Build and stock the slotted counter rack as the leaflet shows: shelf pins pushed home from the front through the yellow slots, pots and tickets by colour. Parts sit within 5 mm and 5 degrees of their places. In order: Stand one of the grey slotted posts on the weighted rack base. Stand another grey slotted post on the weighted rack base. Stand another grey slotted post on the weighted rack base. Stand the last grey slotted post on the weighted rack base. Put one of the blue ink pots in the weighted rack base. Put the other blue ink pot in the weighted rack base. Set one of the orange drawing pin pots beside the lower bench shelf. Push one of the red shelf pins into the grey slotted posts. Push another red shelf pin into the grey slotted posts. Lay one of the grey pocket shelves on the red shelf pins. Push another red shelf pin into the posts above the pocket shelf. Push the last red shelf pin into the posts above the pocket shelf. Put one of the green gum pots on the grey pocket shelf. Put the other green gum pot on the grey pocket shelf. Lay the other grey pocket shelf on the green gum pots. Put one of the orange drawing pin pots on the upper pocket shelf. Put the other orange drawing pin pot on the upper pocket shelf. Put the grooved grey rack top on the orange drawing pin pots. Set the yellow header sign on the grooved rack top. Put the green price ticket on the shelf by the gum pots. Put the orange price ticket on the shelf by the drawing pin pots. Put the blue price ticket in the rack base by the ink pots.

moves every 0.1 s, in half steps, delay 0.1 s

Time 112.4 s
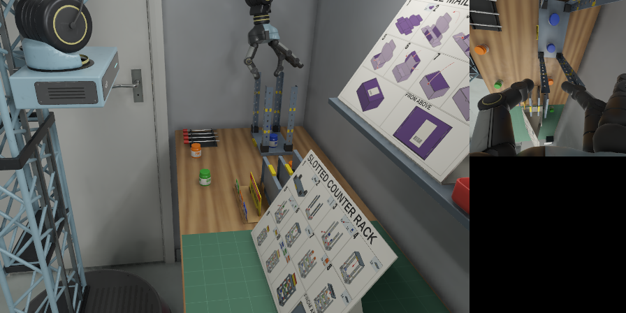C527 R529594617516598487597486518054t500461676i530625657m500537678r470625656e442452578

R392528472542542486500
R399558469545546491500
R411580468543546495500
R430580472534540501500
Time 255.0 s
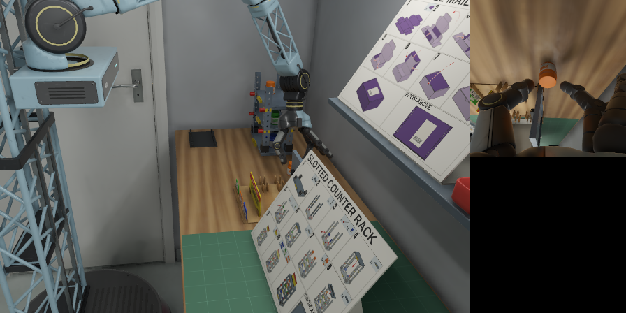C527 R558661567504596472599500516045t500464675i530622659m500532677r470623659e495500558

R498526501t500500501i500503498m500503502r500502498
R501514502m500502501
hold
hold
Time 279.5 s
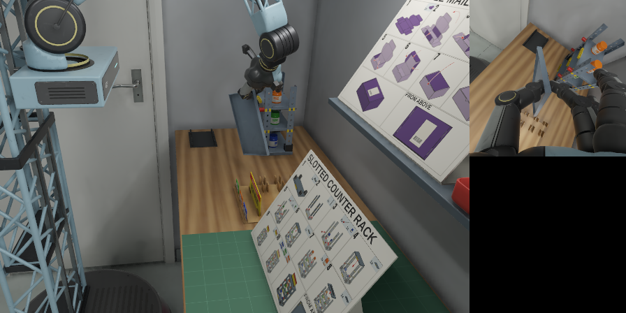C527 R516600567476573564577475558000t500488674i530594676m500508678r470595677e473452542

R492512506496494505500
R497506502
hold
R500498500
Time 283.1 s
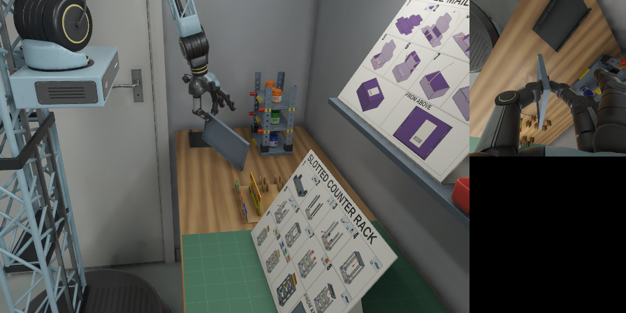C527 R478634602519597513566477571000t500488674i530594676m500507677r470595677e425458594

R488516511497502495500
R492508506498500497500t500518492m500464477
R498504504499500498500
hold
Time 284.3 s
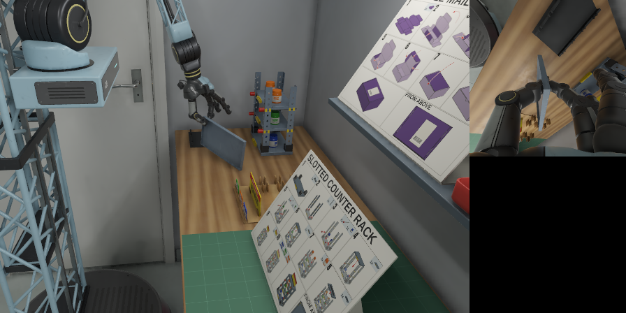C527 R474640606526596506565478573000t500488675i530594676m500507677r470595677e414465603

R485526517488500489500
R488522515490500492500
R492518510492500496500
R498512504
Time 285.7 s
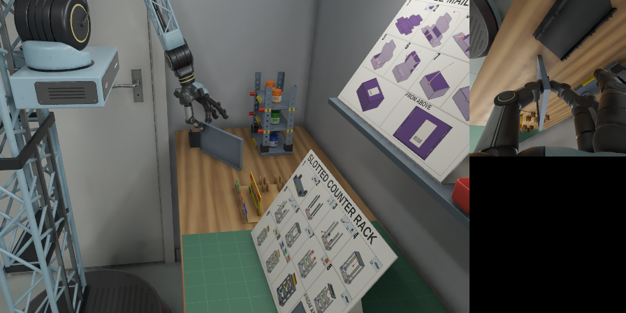C527 R472647610533594495564481575001t500486675i530594676m500510678r470595677e405474611

Rt500493500i500510495m500507500r500510495
Rt500492501i500517491m500507500r500517491
Rt500495501i500517491m500505500r500517490
Rt500499500i500516489r500514491
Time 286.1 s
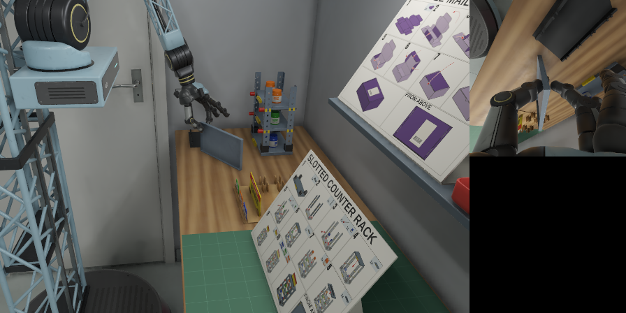C527 R472647610533594495564481575014t500479676i530609669m500517678r470610669e405474611

Rt500501500i500514490r500510492
Rt500502500i500511491r500510492
R502500496r500508493
R504500495i500502498
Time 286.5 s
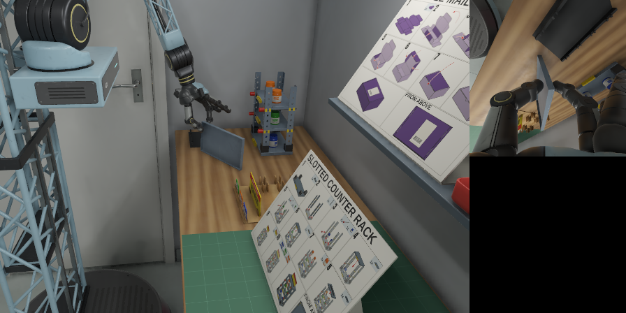C527 R472647609533594495564481575014t500480676i530621660m500517678r470623658e405474611

R509502489
R514504485503500501500i500503497r500504497
R520506479505500504500i500504496
R520506477507500507500r500502498
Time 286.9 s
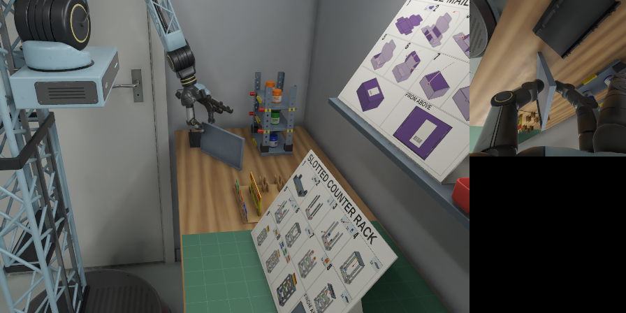C527 R474648608533594497564480575013t500481676i530621660m500517678r470623658e406475611

R527506472510500510500
R528508469511500512500e568496483
R529508471512500514500e575496478
R529508471512500514500
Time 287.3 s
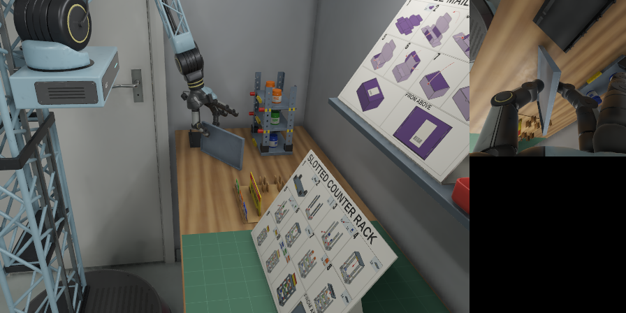C527 R479649602526596502565480573013t500481676i530621660m500517678r470625657e416475609

R528508469512500514500
R528508469512502514500
R527506472511500512500
R525506476510500510500
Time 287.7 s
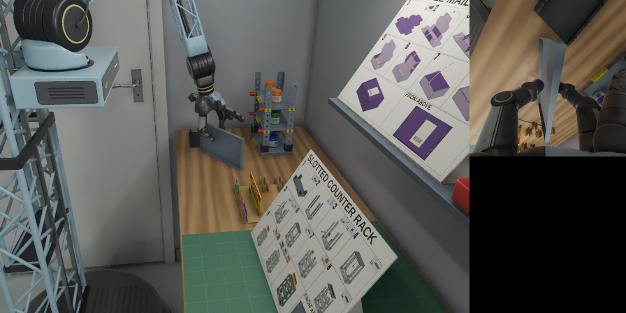C527 R485651596517598511567481571013t500481676i530621660m500517678r470624657e435475602

R517504482508500509500
R509502489
R506500494
R500500500501500502500
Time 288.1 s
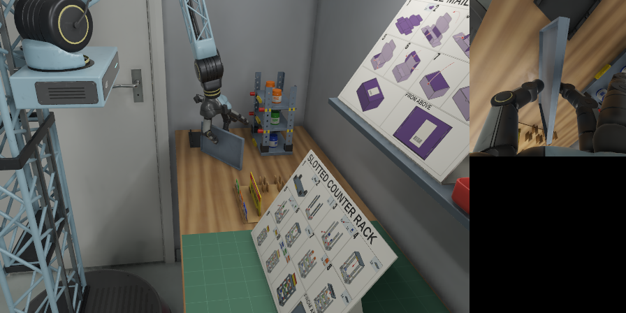C527 R488652593513598514568481571013t500481676i530621660m500517678r470624657e442475598

R500500500
Rt500501500i500504496m500498500
Rt500504500m500495500
hold
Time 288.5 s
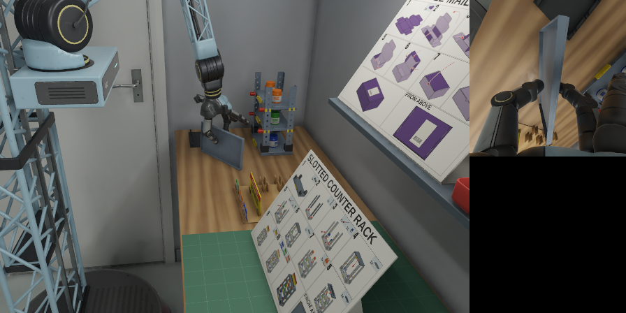C527 R488652593512598515568481571011t500482676i530621661m500516678r470624657e443475597

Rt500504500i500504496m500495500
Rt500504500m500495500
Rt500504500m500495500
Rt500504501m500500499
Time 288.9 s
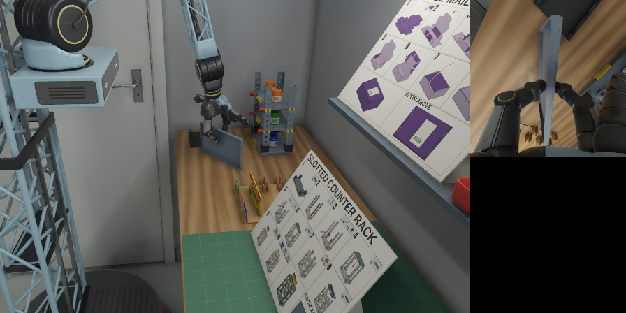C527 R488652593512598515568481571002t500486676i530620661m500511678r470624657e443475597

Rt500500499m500498499
Rt500507496i500503497m500485493r500497503
Rt500515492i500499500m500471485r500493506
Rt500521489i500496503m500466480r500493506
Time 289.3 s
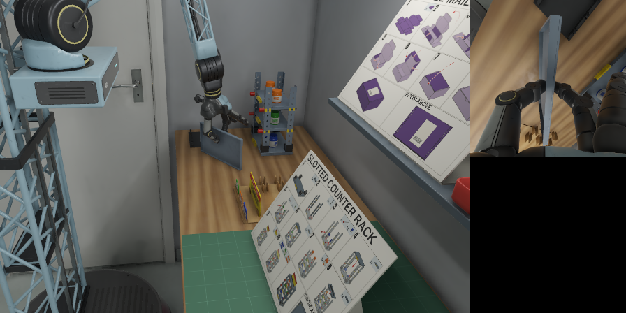C527 R488652593512598515568481571000t500488675i530618663m500508677r470622660e443475597

Rt500521489i500495504r500492506
Ri500496503m500468481r500492506
Ri500497502r500492506
Rr500492505
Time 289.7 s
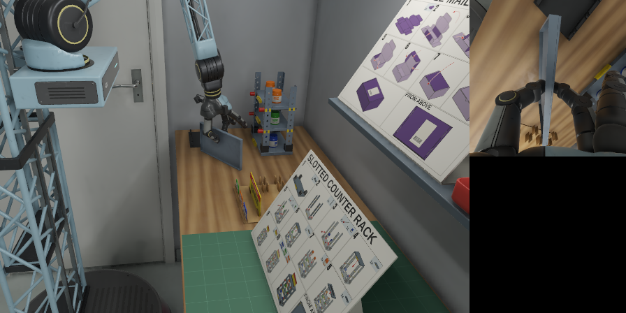C527 R488652593512598515568481571000t500488675i530610669m500508677r470613666e443475598

Ri500499500r500492505
R500494500
R500486500r500493504
R500470500503504501500e496472483
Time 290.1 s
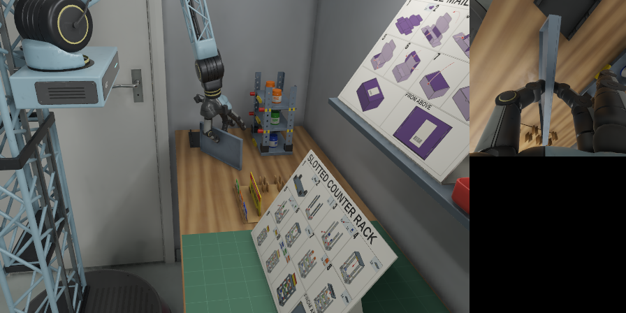C527 R488652593512598515568481571000t500488675i530603673m500508677r470605672e443475597

R502454499506508501500
R504430499508514502500i500505497r500497501
R507412500511520502500
R511396502514524503500r500497501e497404410
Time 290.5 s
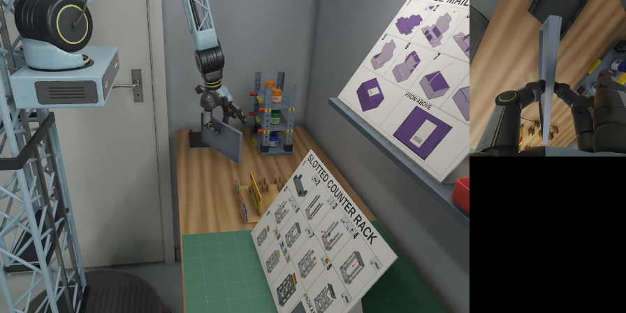C527 R489638594513597519575478563000t500488675i530605672m500508677r470598675e443461587

R509390503516524502500r500496501e488402404
R512386507513516498500e479404401
R513386505509508496500e472410401
R513386505507498493500e460418406
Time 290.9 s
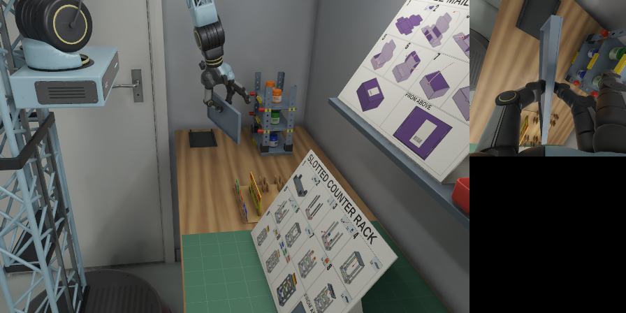C527 R491616595516595526581472551000t500488675i530607671m500508677r470594676e439442568

R513388505507490488500e452428412
R516388509509484484500
R518390509514480481500
R523394509519478478500e441454441
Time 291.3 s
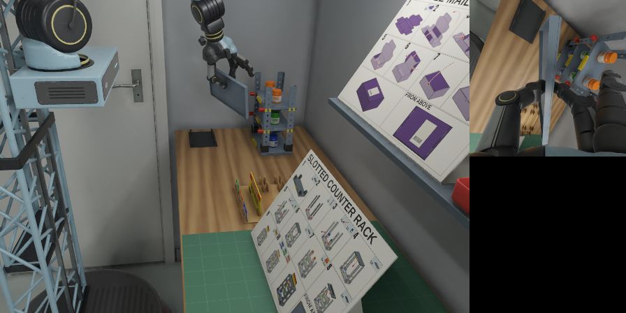C527 R495593597523591534572460556000t500488675i530607671m500508677r470594676e428428550

R527402511523480477500
R532414519528484476500
R539428522531490474500
R543440524533496473500
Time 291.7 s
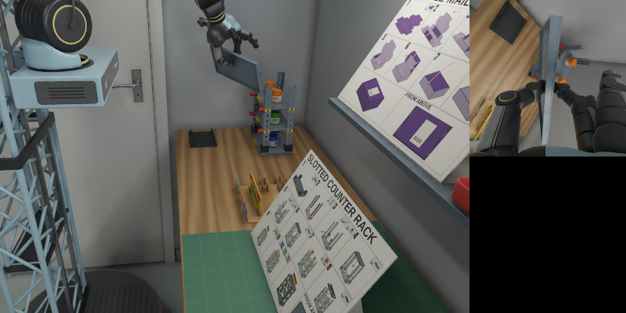C527 R501575601532578553557439555000t500488675i530607671m500508677r470594676e421422543

R546452529533502473500
R548466535531506471500
R550482538532512469500e517538578
R550494541530518470500
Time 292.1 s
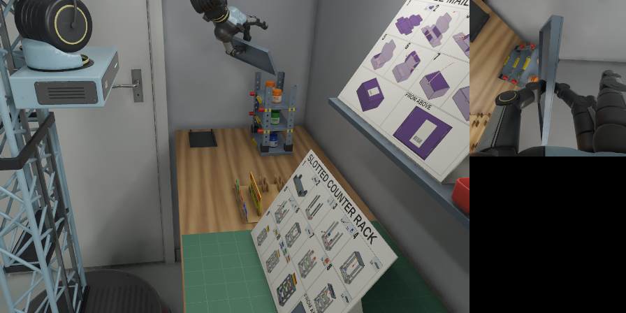C527 R510567607545560566547421540000t500488675i530607671m500508677r470594676e422424547

R545504542528522469500
R544512543528526469500
R538524542525528469500
R533532545521530471500
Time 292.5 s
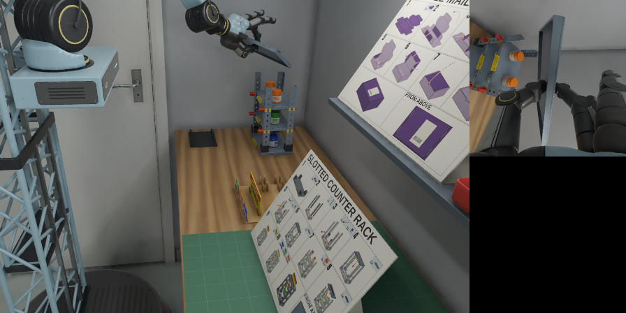C527 R520567615566536566534407517000t500488675i530607671m500508677r470594676e426435566

R529540546518532473500e506600616
R528546544515534473500e505606610
R528554544513538472500e515606594
R525560548508540476500e523602576
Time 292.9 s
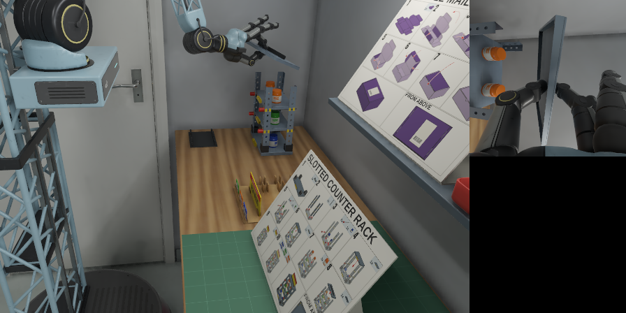C527 R528576625586513550515401499000t500488675i530607671m500508677r470594676e428459593

R523564548503542479500e515598569
R520560544498540482500
R515554540494536487500
R510540529494526492500
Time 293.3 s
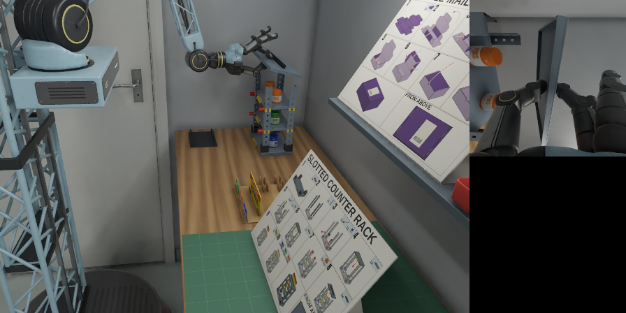C527 R533587633597501524502400498000t500488675i530607671m500508677r470594676e430477606

R507526517495516496500
R503512508
hold
hold
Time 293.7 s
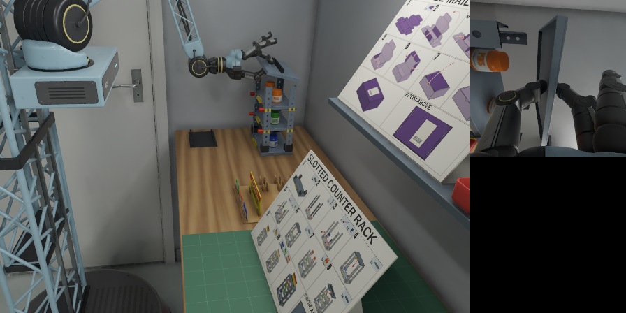C527 R534591635599500517500400500000t500488675i530607671m500508677r470594676e429482609

hold
hold
hold
hold
hold
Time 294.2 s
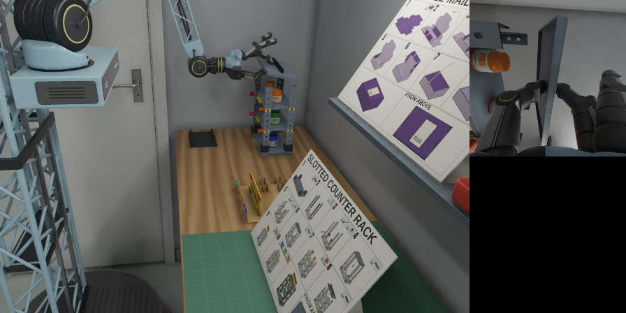C527 R534591635599500517500400500000t500488675i530607671m500508677r470594676e429482609

R501504497499500496500t500521489m500469482
R501510497498500494500
R502520496498500489500
R504524495497502488500
R503526493497502488500
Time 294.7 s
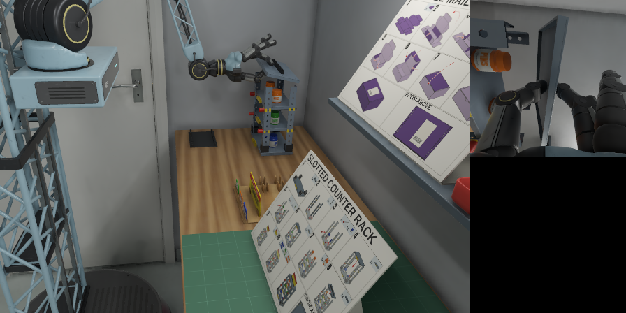C527 R534594635598496517495400501000t500488675i530607671m500508677r470594676e429489612

R502524496499500491500
R501520497498500494500
R502514499
R500510500
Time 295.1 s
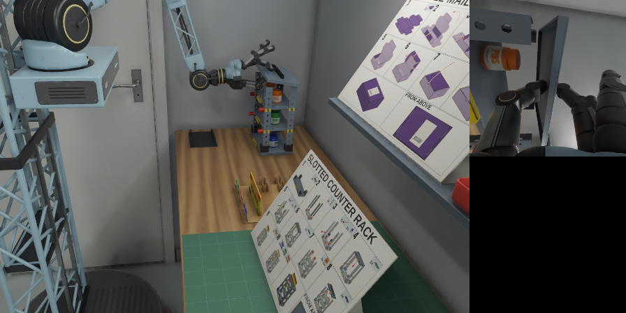C527 R535599634598491516490401503000t500488675i530607671m500508677r470594676e430496614

R499506498
R499502498
hold
hold
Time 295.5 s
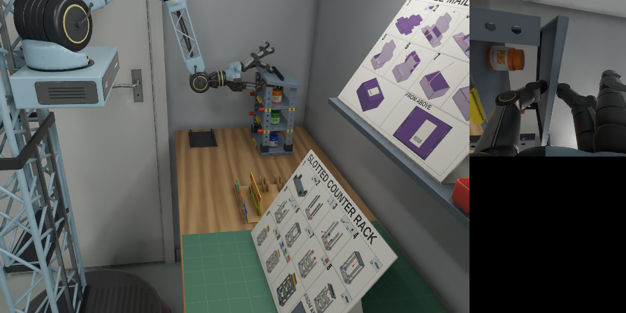C527 R535600634598491516490401503000t500488675i530607671m500508677r470594676e430497614

hold
R496498498500498500500
R493500497
R489502498500496500500
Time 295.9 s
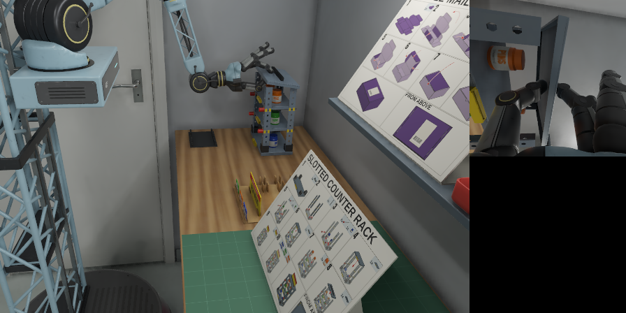C527 R534600634598491517490401503000t500488675i530607671m500508677r470594676e430496614

R486506497498496501500
R489512498
R493516497500498500500
R496516498
